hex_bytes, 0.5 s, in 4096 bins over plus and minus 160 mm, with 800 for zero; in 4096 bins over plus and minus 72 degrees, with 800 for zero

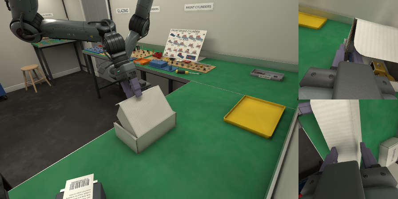R -83 311 582, 29 91 -30, 62 -42 -66, 60. L 4 380 666, 70 17 -70, -70 -3 -71, 22. Base. Camera 498, -3 50 86, 100 6 0

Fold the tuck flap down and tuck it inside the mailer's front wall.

8008008008008008005D18695EB655762737854C4A800800800
